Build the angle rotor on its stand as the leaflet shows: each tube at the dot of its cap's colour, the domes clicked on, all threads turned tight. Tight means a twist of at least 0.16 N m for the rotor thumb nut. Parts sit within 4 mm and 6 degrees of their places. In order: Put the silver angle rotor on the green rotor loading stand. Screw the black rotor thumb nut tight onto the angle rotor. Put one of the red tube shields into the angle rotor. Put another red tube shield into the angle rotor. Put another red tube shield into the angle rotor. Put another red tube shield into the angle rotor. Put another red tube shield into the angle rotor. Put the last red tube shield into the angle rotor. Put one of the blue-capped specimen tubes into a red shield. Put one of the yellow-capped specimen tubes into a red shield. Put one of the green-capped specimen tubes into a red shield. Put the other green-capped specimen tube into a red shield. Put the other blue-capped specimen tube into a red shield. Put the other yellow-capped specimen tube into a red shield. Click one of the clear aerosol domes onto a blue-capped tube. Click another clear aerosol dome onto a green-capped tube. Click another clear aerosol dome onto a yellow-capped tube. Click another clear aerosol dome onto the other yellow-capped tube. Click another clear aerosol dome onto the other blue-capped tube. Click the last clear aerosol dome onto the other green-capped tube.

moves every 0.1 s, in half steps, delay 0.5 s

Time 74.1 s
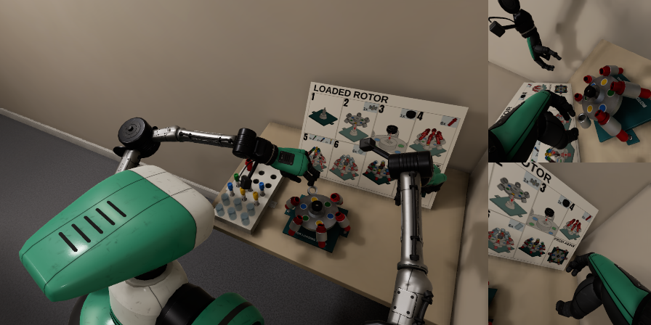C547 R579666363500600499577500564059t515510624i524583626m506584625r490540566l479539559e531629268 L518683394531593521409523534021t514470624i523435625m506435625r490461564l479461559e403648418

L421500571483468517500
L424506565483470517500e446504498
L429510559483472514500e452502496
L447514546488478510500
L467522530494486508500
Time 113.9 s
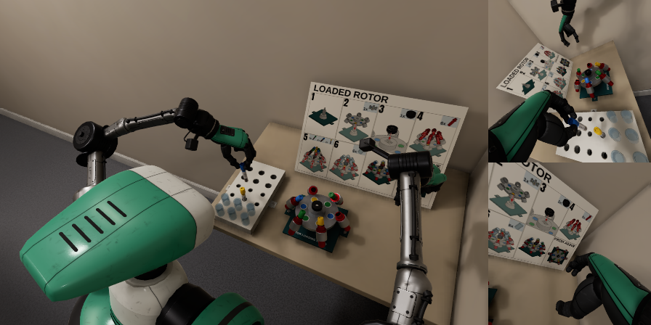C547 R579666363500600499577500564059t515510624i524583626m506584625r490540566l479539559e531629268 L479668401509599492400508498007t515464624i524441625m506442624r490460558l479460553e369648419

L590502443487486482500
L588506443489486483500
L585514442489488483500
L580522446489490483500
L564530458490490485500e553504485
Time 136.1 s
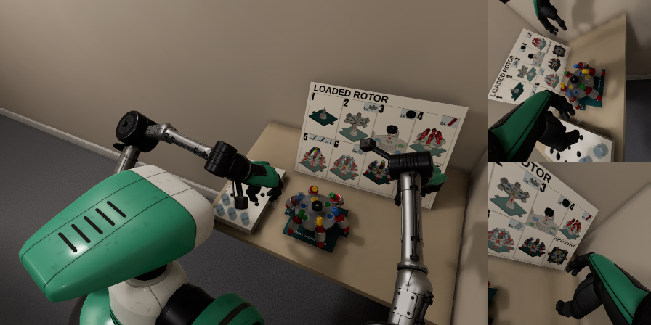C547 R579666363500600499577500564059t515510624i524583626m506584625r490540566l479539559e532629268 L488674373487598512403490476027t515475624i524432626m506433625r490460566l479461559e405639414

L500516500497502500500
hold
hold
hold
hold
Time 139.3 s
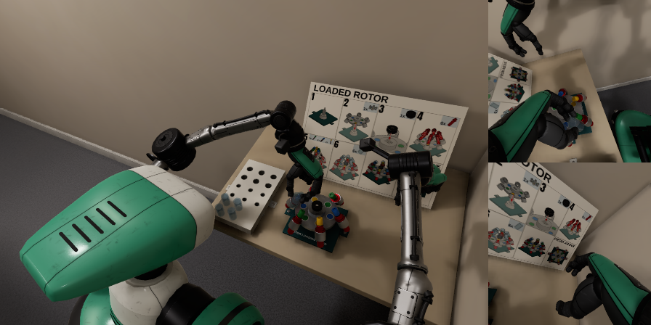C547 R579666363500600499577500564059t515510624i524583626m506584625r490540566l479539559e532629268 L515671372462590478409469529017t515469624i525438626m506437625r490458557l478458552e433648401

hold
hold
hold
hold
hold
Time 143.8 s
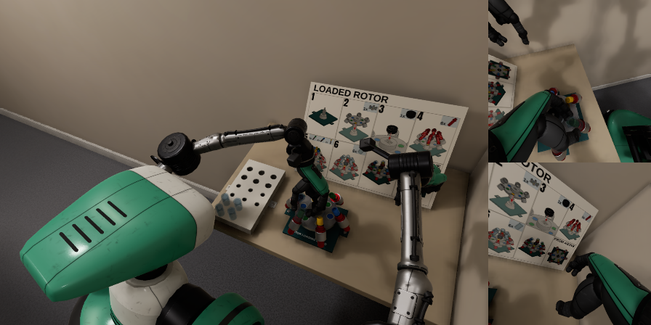C547 R579665363500600499577500564059t515510624i524583626m506584625r490540566l479539559e531629268 L516684368457586474412466534025t518474624i518433625m505435624r490458558l479459553e435651400

hold
L504490502r500501501l501500502
L511476507r500501501
L504458515503496495500r500501501
L481444524509492490500r500500501e465464521
L449444535514486483500e425460554
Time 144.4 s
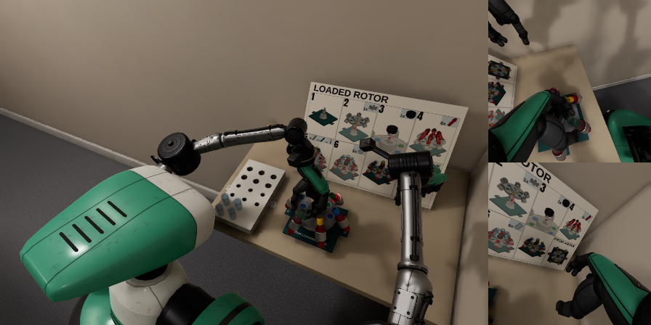C547 R579665363500600499577500564059t515510624i524583626m506584625r490540566l479539559e532629268 L516684368457586474412466534027t516474624i523432625m506432625r490459564l478460558e435651400

L420458538516486482500e397470570
L402480535516486482500e377486574
L395492530517486480500e368490563
L394504529517486480500
L394510526516486482500
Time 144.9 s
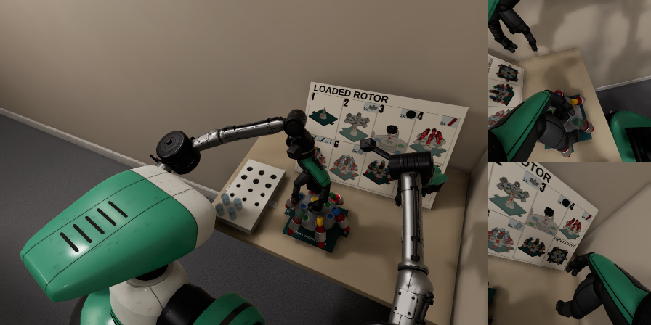C547 R579666363500600499577500564059t515510624i524583626m506584625r490540566l479539559e532629268 L516677371460588475410468531027t516474624i523432625m506432625r491460565l479461559e433647400

L395526524517486483500
L399536522517486483500
L412544519516486484500e382524505
L433550514513488487500e405522498
L460550508509492490500
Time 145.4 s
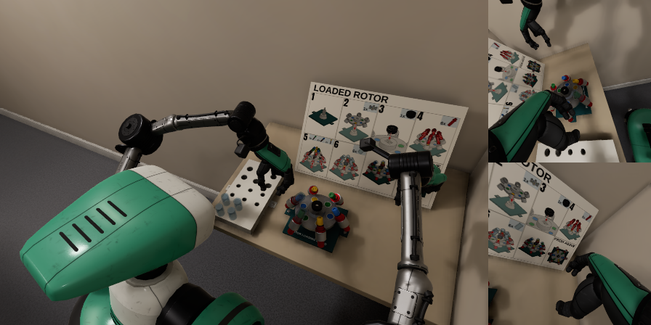C547 R579665363500600499577500564059t515510624i524583626m506584625r490540566l479539559e531629268 L494672380479597485403481515027t516474624i523432625m506432625r491460566l479460560e403643416

L481544503506496495500
L493530501503498497500
hold
hold
hold
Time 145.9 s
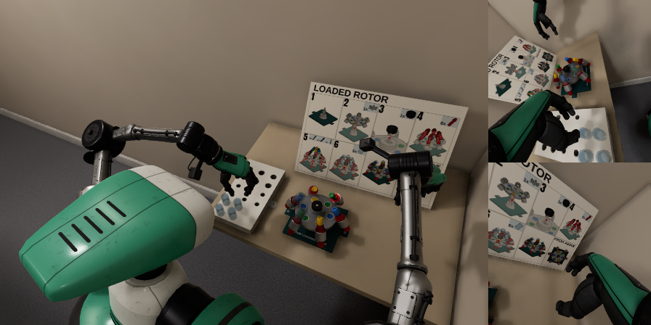C547 R579665363500600499577500564059t515510624i524583626m506584625r490540566l479539559e532629268 L472681386495600497400496501027t516474624i523432625m506432625r491460566l479460560e373648420

L500500500
hold
hold
hold
hold
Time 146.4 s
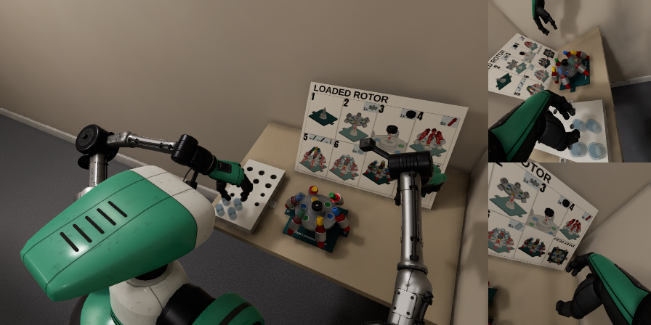C547 R579665363500600499577500564059t515510624i524583626m506584625r490540566l479539559e532630268 L469687386499600499400499499027t516474624i523432625m506432625r491460566l479460560e368652420

L499500498
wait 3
L500508500
L501516502
L500524500
L500524500t499497500i500503500m500502500
L500520500500500497500t499495500i500505500m500504500
L500514500t500495500i500505500m500504500
Lt500495500i500505500m500504500
Lt500499500i500501500m501500500
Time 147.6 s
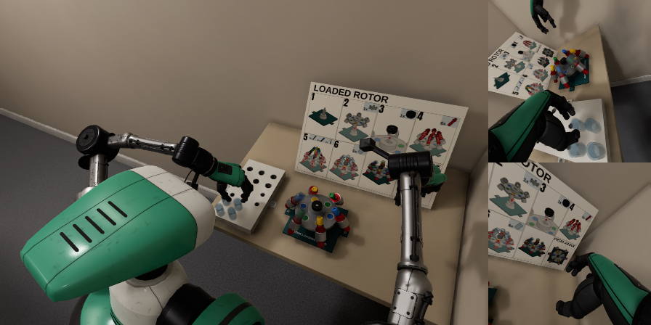C547 R579666363500600499577500564059t515510624i524583626m506584625r490540566l479539559e532630268 L469690386498600499400498499027t516474624i523432625m506432625r491460566l479460560e368652420

Lt501494498i500503499m500502499l500500499
L500500500t501488496i499505498m500504498r500500497l500500497
L500486500498498501500t502485496i499507498m499506498
L504468499497494503500i499507498r499500497l501500497
L523448496491486505500m500507498r499500497
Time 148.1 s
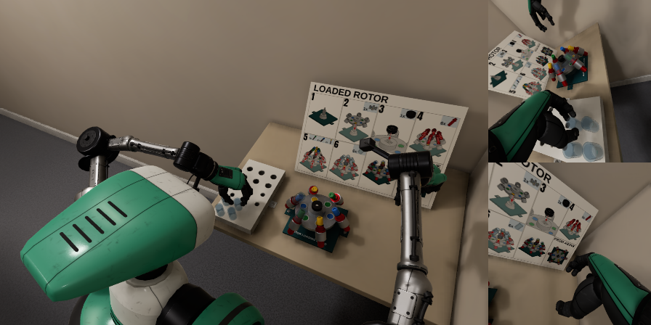C547 R579665363500600499577500564059t515510624i524583626m506584625r490540566l479539559e532630268 L469693386500600499400500499019t515471625i524437626m506436625r491460566l479460560e368654420

L545436491485480504500i499508497r500500497l500500498e555460501
L568434488481476505500r500500497l500500498e580456499
L581440485480474507500e592456491
L591450481478472508500i498507498r500499497l500499498e601460487
L594456479478472508500
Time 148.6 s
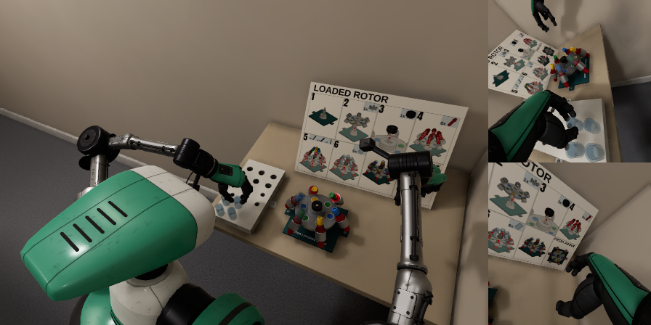C547 R579666363500600499577500564059t515510624i524583626m506584625r490540566l479539559e532630268 L470690386498600498400498496017t515469624i524437626m506436625r490460562l479460556e368653420

L599464478478472508500
L599470475478472508500i499507498r500499499l500499498
L602478472480470507500
L601484471480470507500e594482453
L595496468480472507500r499499499
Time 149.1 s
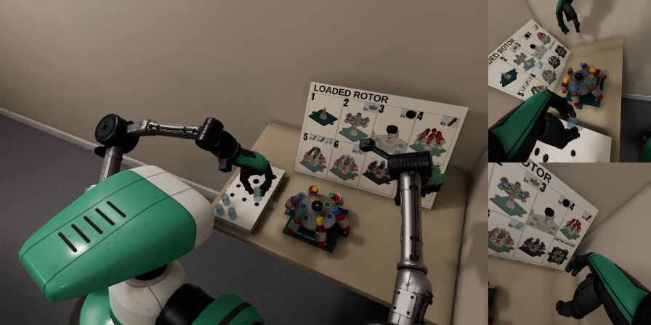C547 R579666363500600499577500564059t515510624i524583626m506584625r490540566l479539559e532629268 L489675382494598480404489475017t515469624i524438625m506437625r490459558l478460553e388643419

L586506465481474505500
L566520466485478504500
L544526471488484502500
L522526479491488502500
L507522486
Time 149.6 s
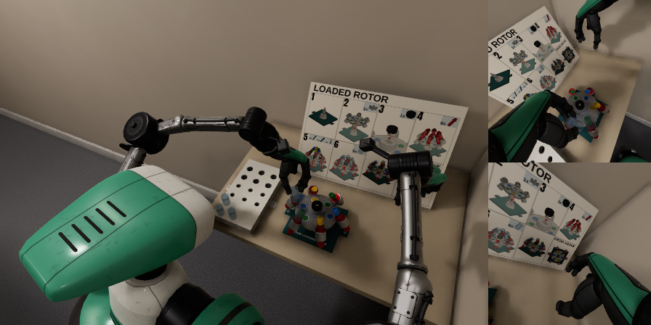C547 R579666363500600499577500564059t515510624i524583626m506584625r490540566l479539559e532629268 L514669375494592461414476456017t515469624i524437625m506437625r490458557l478459551e413638410

L501514492497496500500
hold
hold
hold
hold
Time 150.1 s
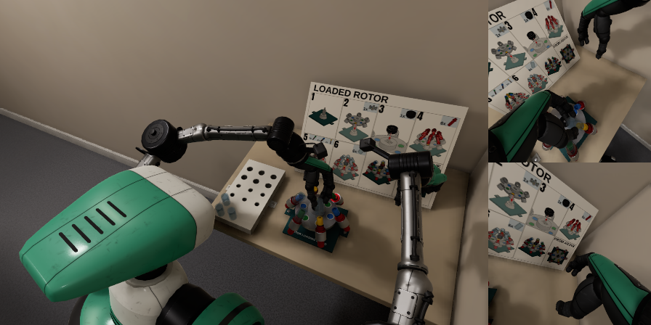C547 R579666363500600499577500564059t515510624i524583626m506584625r490540566l479539559e532629268 L527674368498587450422467446017t515469624i524437625m506437625r490458556l478458551e427640402

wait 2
L499500498503500500500
L497504497
L498510491
L499518490
L500526484e498500501
L499530483
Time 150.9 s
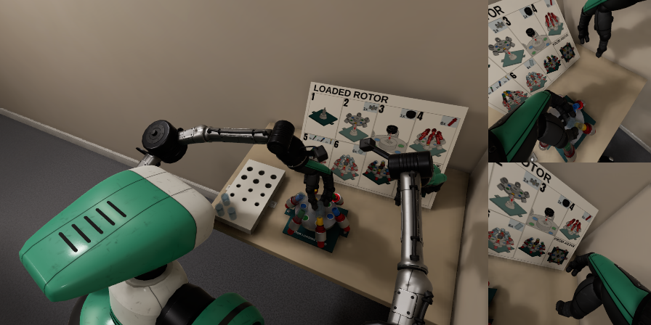C547 R579666363500600499577500564059t515510624i524583626m506584625r490540566l479539559e532629268 L527675367498586450423467446017t515469624i524437625m506437625r490458556l478458551e427641403

L499526483
L500518487
L499510493
hold
hold
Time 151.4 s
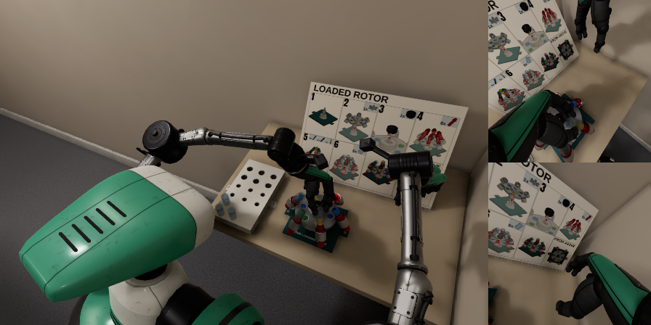C547 R579666363500600499577500564059t515510624i524583626m506584625r490540566l479539559e532629268 L526680364498587451423467445017t515469624i524437625m506437625r490458556l478458551e427641403

hold
L500506497t504475490i498513496m499512494r500500501l501500501
L499514493t506461480i497521492m499519490
L498520488t507456475i496524490m499522488
L498524486t506456474m499523488r500499499
L499530483t506457475i495524490
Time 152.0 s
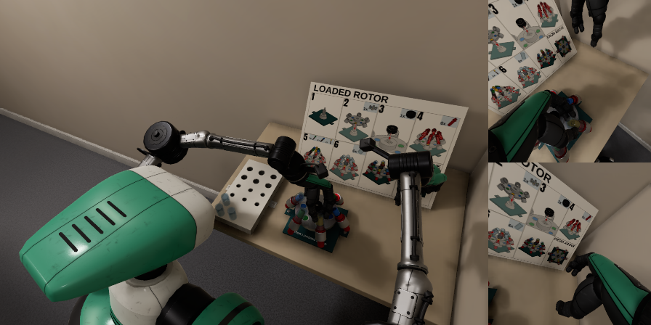C547 R579666363500600499577500564059t515510624i524583626m506584625r490540566l479539559e532629268 L526683362498587451423468445017t515469624i524437625m506437625r490458556l478458551e428642403

L499536480t506456474m499522489l500500499
L499536480i497525489
L497534484t504465483i500520492m500516493
L499510498t500488497i499507498m505504499l500500501
L499494508t499502500i497498500m505497501
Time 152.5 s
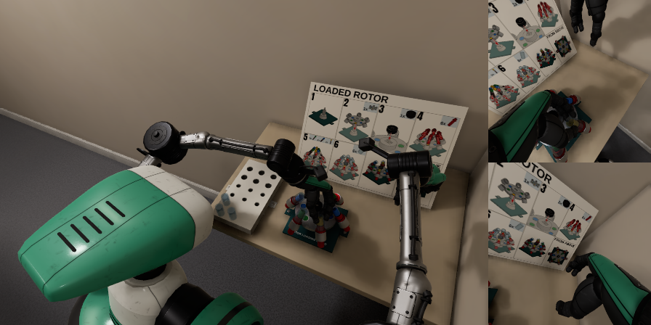C547 R579665363500600499577500564059t515510624i524583626m506584625r490540566l479539559e532629268 L526684362500587451423469445015t516468624i524438625m507438624r490457557l479458552e428642403

L499492508t498503500i498499500m503497500
L498492504t498502500i499499500m501496501
Lt499502500i499498500m501497500
Lt500503500i499496500m501496500
Li498497500
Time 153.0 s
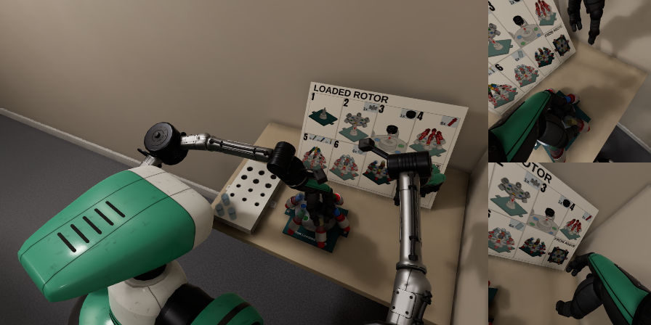C547 R579666363500600499577500564059t515510624i524583626m506584625r490540566l479539559e532629268 L526685361499587451423468445015t518468624i523437626m504439624r490457556l478458551e428643403

Lt500502500i499499500m500499500r500501501
Li501500500m500501501r500500503l500500502
L499486506502502499500t499501500i502500500m500500501r500502505l501502505
L497468518i502500500r500501503l501501503
L476450530509510498500i502500500r500503504l501502503e475478510
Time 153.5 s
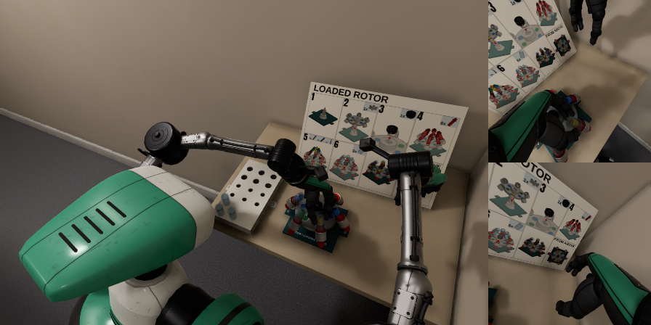C547 R579665363500600499577500564059t515510624i524583626m506584625r490540566l479539559e531629268 L526684361498587451423468445025t516473624i521433626m506433624r490457556l478458552e428643403

L445444538516518494500r500502504l501502503e451470522
L416450536522526492500e424472537
L395470533523528494500r500500502l500500502e409484544
L387480527523528494500
L382492520523528494500r500499501l500499501
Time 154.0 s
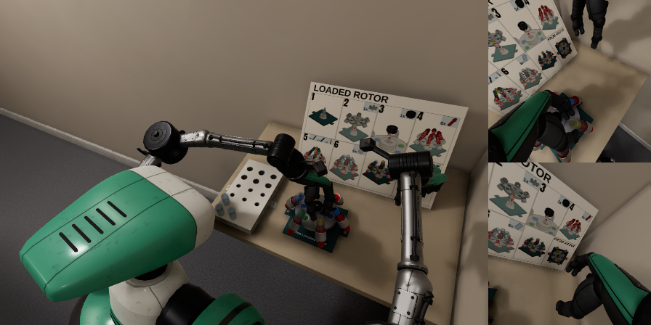C547 R579665363500600499577500564059t515510624i524583626m506584625r490540566l479539559e532629268 L526680364498587452422469446027t515474624i523432626m506433625r490459561l478460555e427642403

L380504519525528492500
L382512518523530494500e390512527
L382522515523530494500
L384530513523528494500
L397544510522526495500
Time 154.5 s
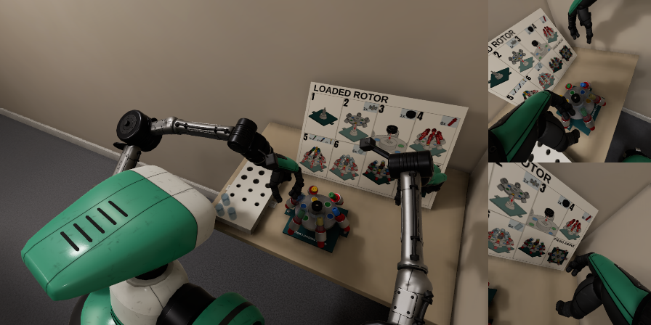C547 R579665363500600499577500564059t515510624i524583626m506584625r490540566l479539559e532630268 L503672373495595470410483460027t515474624i524432626m506433625r490460565l478461559e409637412

L418554508520524496500
L449556504514518498500
L476550502509512498500
L493532501
L500514500
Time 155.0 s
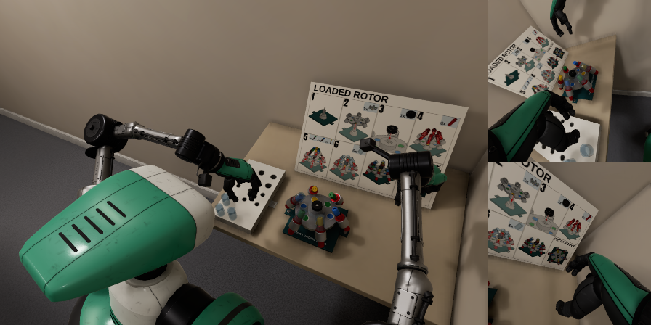C547 R579665363500600499577500564059t515510624i524583626m506584625r490540566l479539559e532629268 L474676377498600491402496480027t515475624i524432626m506433625r490460566l479461559e380641419

hold
hold
hold
L500508500
L502516499
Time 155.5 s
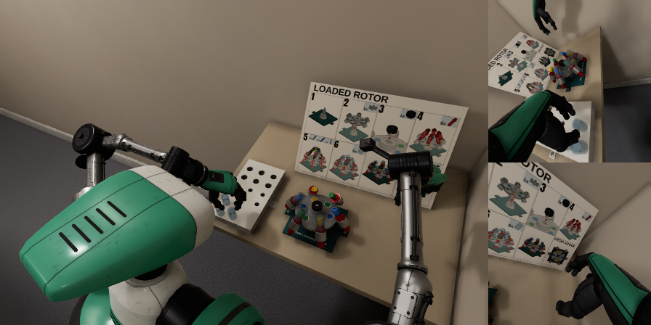C547 R579666363500600499577500564059t515510624i524583626m506584625r490540566l479539559e532629268 L465688378499600500400499492027t515475624i524432626m506433625r490460566l479461559e367650419

L502522499e501502502
L500524500t500499501i500504500m500502501e499502498
L500520500t500496501i500506500m500504501
L500516500i500506500m500505500
Lt500494500i500506500m500506500
Lt500499500i500502500m500506500
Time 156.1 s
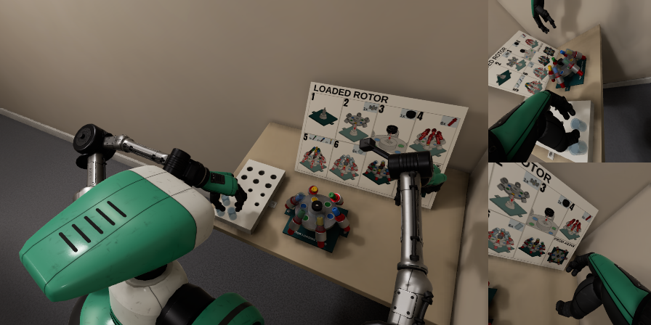C547 R579666363500600499577500564059t515510624i524583626m506584625r490540566l479539559e532629268 L465690378499600500400499492027t515475624i524432626m506433625r490460566l479461559e367650419

Lt500494498i499503499m500502499
L498498501t501488497i499505498m500503498r500500498l500500498
L500484500503502500500t501483495i499507497m500505496r500500497l501500497
L506466498506502501500m500506496r500500497
L525448495511506501500t502484495i499508497m499508497r500500497l501499497
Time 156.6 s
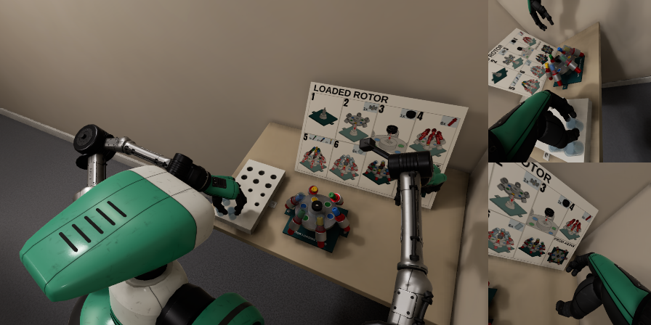C547 R579665363500600499577500564059t515510624i524583626m506584625r490540566l479539559e532629268 L465693378499600500400499492019t515472625i524439626m506438626r490460566l479461559e367651419

L545438491515510503500r500500497
L571434488519514505500r500500497l500500498
L588440487522516505500t502485496r500499497l500500498e602442485
L598450486522516505500
L599456488521516503500r500499497l500499498
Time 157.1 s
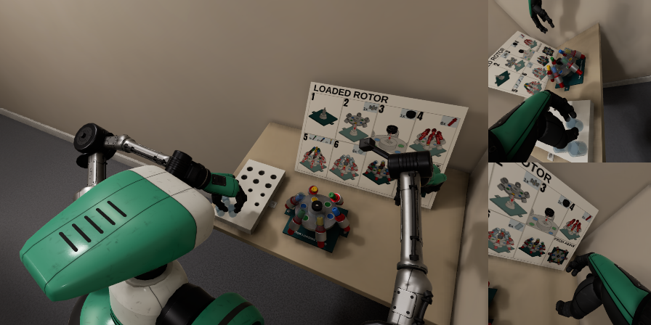C547 R579665363500600499577500564059t515510624i524583626m506584625r490540566l479539559e532629268 L466689378499600502400499493016t515470624i524439625m507438625r490460563l479461557e368650419

L602464488521516503500
L604470491523516502500
L607478494523516502500i498508498r499499499l500499499e594476450
L607484497523516502500
L605494501523516502500
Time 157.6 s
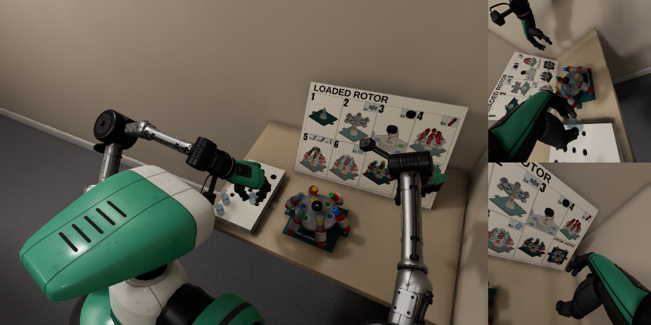C547 R579665363500600499577500564059t515510624i524583626m506584625r490540566l479539559e532629268 L486675377496598520400495505016t515470624i524439625m506438625r490459558l479460553e390637417

L599508506521516503500
L577520514517512502500
L551526517513510500500
L527526519509508498500
L510524515506504498500
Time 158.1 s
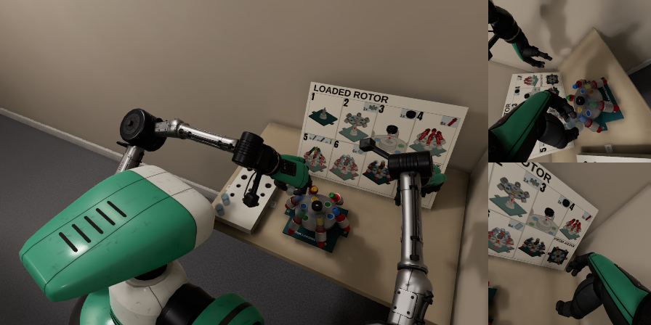C547 R579666363500600499577500564059t515510624i524583626m506584625r490540566l479539559e532629268 L512668376496592538402489517016t515470624i524439626m506438625r490458556l478458551e415631406

L502514509
hold
L498500501
hold
hold
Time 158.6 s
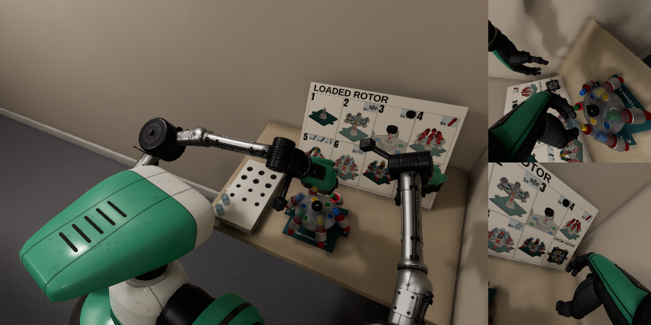C547 R579666363500600499577500564059t515510624i524583626m506584625r490540566l479539559e532629268 L527673379499587549404485525016t515470625i524439626m506438625r489458556l478458551e429634398

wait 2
L498502501497500500500
L500506503494500502500
L501512507e495502504
L501518510497500500500
L500524516
L498530517
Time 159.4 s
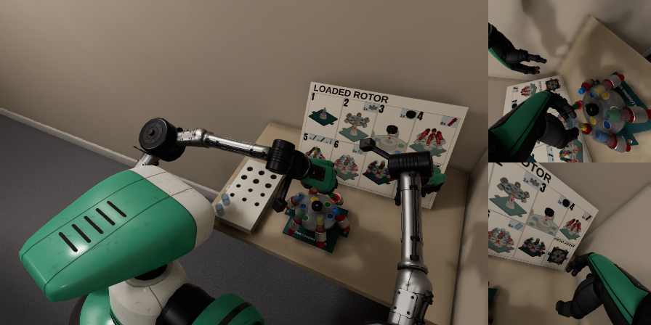C547 R579666363500600499577500564059t515510624i524583626m506584625r490540566l479539559e532629268 L527675380499587550404485525016t515470625i524439626m506438625r489458556l478458551e428635399

L500526516
L500520513
hold
hold
hold
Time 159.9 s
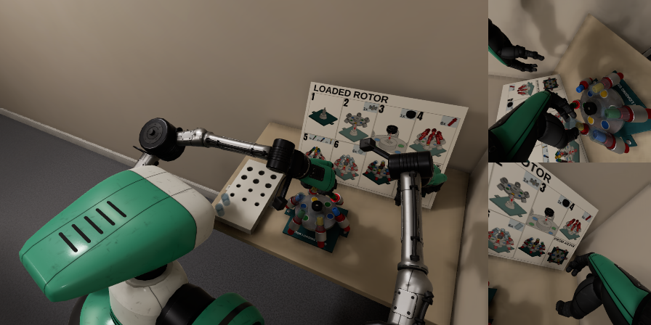C547 R579666363500600499577500564059t515510624i524583626m506584625r490540566l479539559e532629268 L527679382499588547404485525016t515470625i524439626m506438625r489458556l478458551e428637400

Li498509497r500499499
hold
L500504503t504473490i497515495m500512495r500500501l501500501
L499510506t506458479i496523490m499520490
L499516508t507453473i496526487m499522487
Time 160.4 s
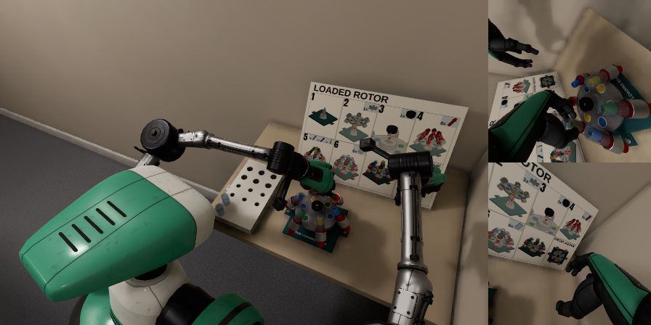C547 R579666363500600499577500564059t515510624i524583626m506584625r490540566l479539559e532629268 L527683385499588547404485525016t515470625i524439626m506438625r489458556l478458551e427639402

L500520513m501522487r500499499l500500499
L501526517t505456474i497527487
L501532517
L500536518t503454473i496526488m499522488
L500538518
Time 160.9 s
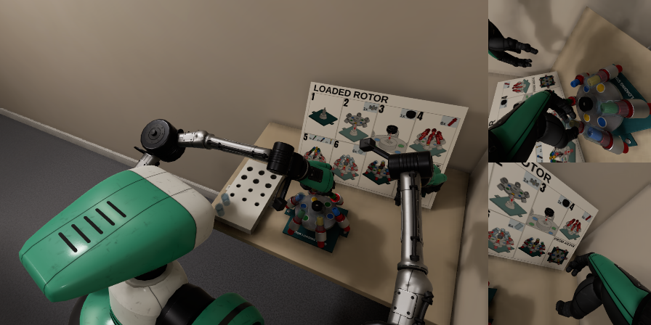C547 R579665363500600499577500564059t515510624i524583626m506584625r490540566l479539559e532629268 L527684385499588547404486525013t516468624i522440626m501440625r490458557l478458552e427639402

L500528513t501474490i498514495m499512495
L500510503t501500500i501500500m501500500
L500500497t500501500i501499500m501499500
L499498498t500501500i500498500m501498501
Lt500501500i500498500m500497501
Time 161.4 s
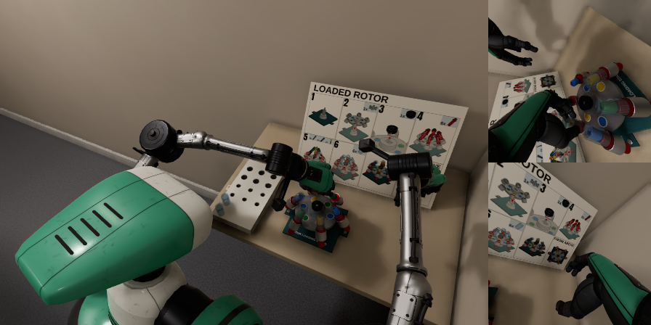C547 R579665362500600499577500564059t515510624i524583626m506584625r490540566l479539559e532629268 L527684386501588548404488526014t519469624i523439626m506440624r490457556l478458551e426640403

Lt500501500i500497500
Lt498504500i500494500m500493500r500502503l500501503
Lt497503500i500496500r500501503
L500498497m500497501r500502506l501502506
L499484490t498500500r500500504e501486492
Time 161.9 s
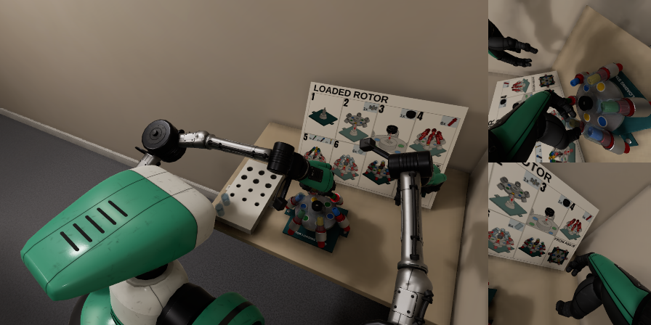C547 R579666363500600499577501564059t515510624i524583626m506584625r490540566l479539559e532630268 L527684386499588547404486525019t519472624i524437626m506438625r490457556l478458551e427640403

L493466480498500501500m500501500r500500502l500500503
L468450474493502501500t499499500r500500502l500500502
L438444476484502500500r500500502
L410454486482502500500r500500502
L393470493480502501500r500500502l501500501e413494549
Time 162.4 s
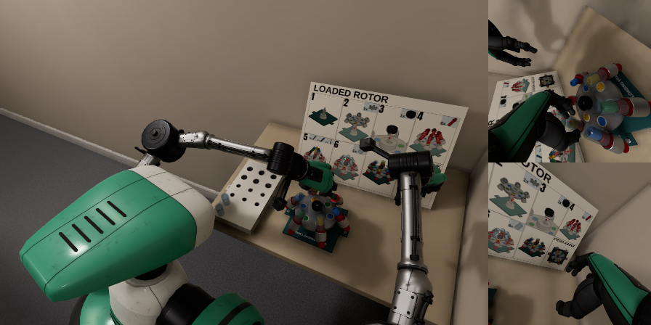C547 R579665363500600499577500564059t515510624i524583626m506584625r490540566l479539559e532629268 L527684385499588547404485525029t517475624i524432626m506431625r490459561l478460556e427640403

L385484499480502501500e400504552
L383492503478502502500r500501501e396512547
L381500508478502502500r500501501
L383506509478502502500
L384512511478502502500
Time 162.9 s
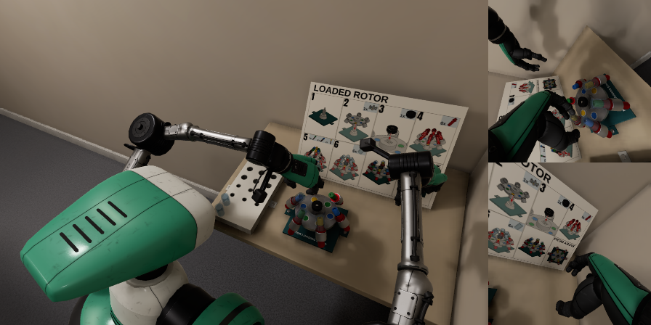C547 R579665363500600499577500564059t515510624i524583626m506584625r490540566l479539559e532630268 L514673380500592538405488528027t515474624i524432626m506432625r490459564l478461559e419636406

L385518512478502502500
L385526512478502502500e379548507
L391534513480502504500e375548497
L408544511481500503500
L428552510484500503500
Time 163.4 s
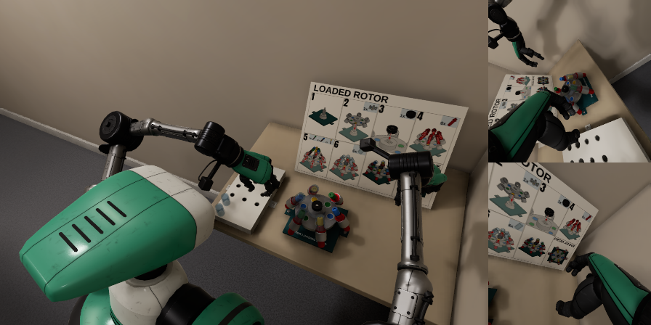C547 R579666363500600499577500564059t515510624i524583626m506584625r490540566l479539559e532629268 L485672380501598521405494531027t515474624i524432626m506432625r490460566l479461559e393640417

L457550507487502503500
L480542504
L494526499
L499512498
hold
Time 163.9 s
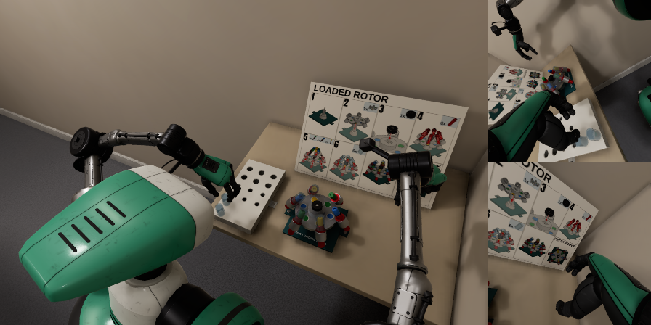C547 R579665363500600499577500564059t515510624i524583626m506584625r490540566l479539559e532629268 L460680382500600505406499533027t515474624i524432626m506432625r490460566l479461559e364652419

hold
hold
L500508497500498500500
L500516497497498500500
L500522497
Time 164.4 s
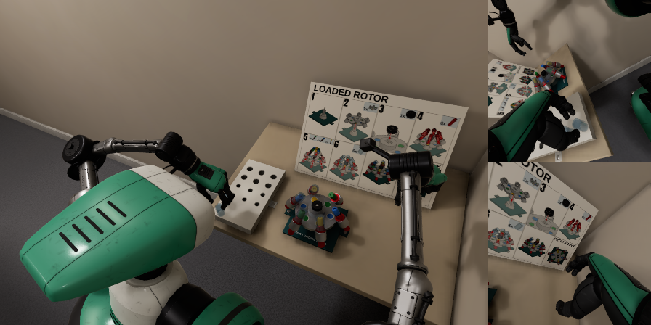C547 R579665363500600499577500564059t515510624i524583626m506584625r490540566l479539559e532629268 L455688383499600500406499534027t515474624i524432626m506432625r490460566l479461559e355658417

L499524498t500497500i500505499m500502500
L499522498t500495500i500507499m500505500
L500516500i500506500
Lt499496500i500504500m500505500
Lt500498499i499500500m500501500
Lt501492498i499502499m500502499r500500498l500500499
